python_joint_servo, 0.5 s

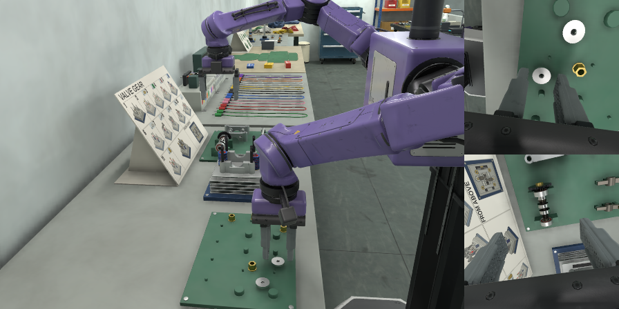R joints 130 40 48 87 -31 -95 -26, 555 -255 189, 0 0 -100, -100 3 0, 94. L joints 157 71 5 131 -67 -76 -25, 370 326 33, 0 1 -100, 100 -3 0, 35. Torso joints 700. Base. Camera 379 941 496, 11 -91 -39, -99 -11 -3
right.servo_j([2.267, 0.701, 0.842, 1.527, -0.537, -1.662, -0.453])
right.gripper.move(0.094)
left.servo_j([2.737, 1.231, 0.094, 2.281, -1.169, -1.327, -0.442])
left.gripper.move(0.035)
torso.move(0.700)
base.move(0.000, 0.000, 0.000)

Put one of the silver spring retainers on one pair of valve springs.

left.servo_j([2.661, 1.241, 0.120, 2.271, -1.227, -1.291, -0.438])
